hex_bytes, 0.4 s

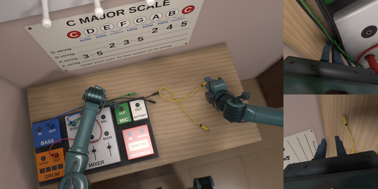R 253 907 303, -17 71 68, 29 70 -66, 26. L -223 1009 249, -23 97 13, -45 2 -89, 8. Base. Camera 1039, -1 96 27, 100 1 0

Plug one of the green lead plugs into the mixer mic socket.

800800800800800800C447EB7FF7B5800800800FFF800800800
